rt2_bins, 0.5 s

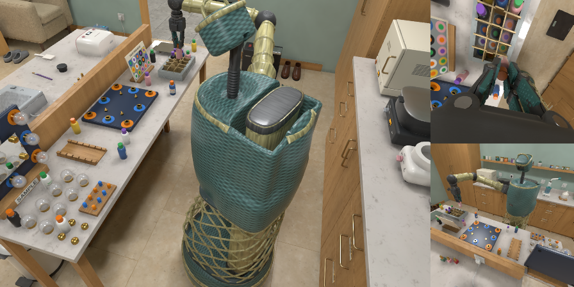R 711 -395 211, -1 1 -100, -92 -38 0, 18. Base. Camera -458 755 1015, 43 -57 -70, -78 -63 2

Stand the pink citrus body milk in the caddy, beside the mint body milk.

0 156 64 122 128 128 128 228 128 128 128
